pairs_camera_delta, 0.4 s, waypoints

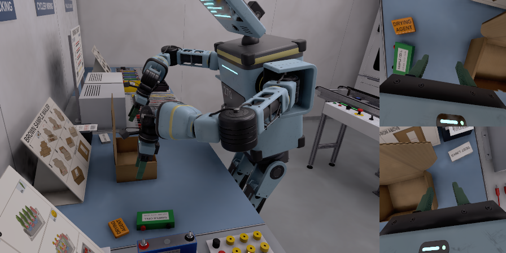R -283 -47 1280, -48 84 25, -24 -41 88, 47. L -179 152 938, -30 90 32, -21 -39 89, 68. Base. Camera 647, 5 -91 -40

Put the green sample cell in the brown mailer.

R: position x=+7 y=-31 z=+68 rotation rx=-0.7 ry=-0.8 rz=+1.8 grip=+5 | L: position x=+48 y=+63 z=-72 rotation rx=+1.8 ry=+5.4 rz=-9.0 grip=+17 | base forward=+0 left=+0 turn_left=+0.0
